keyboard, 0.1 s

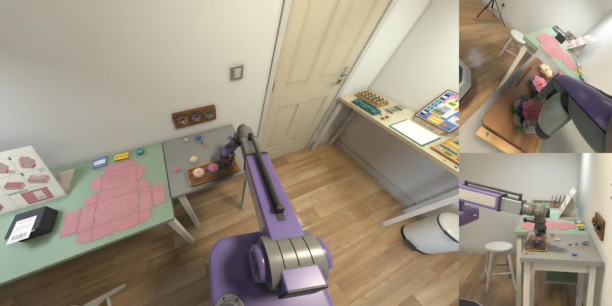R -15 767 563, 0 100 0, -92 0 -38, 20, tips 15 17 122, 15 69 123, 6 35 84, -8 31 76, -18 32 69. Base. Camera 816, 0 77 64, 100 0 0

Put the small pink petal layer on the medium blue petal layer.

> ring -1 0 1
